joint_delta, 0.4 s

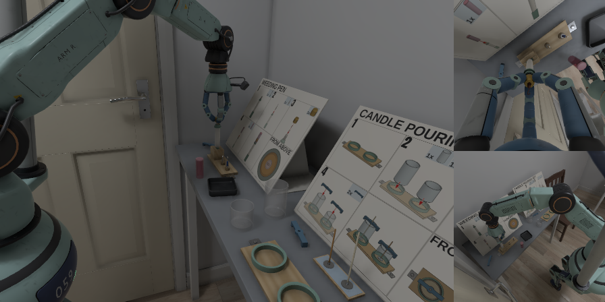R joints -51 39 67 -8 69 -166, 377 473 975, 0 1 -100, -77 -63 0, 13, tips 0 -15 146, 13 7 146, -12 7 146. Torso joints 235. Base. Camera 336 -452 1230, 7 92 -38, 100 -7 1

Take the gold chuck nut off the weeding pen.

R498498495498509496487t500510495i487492493m512492493
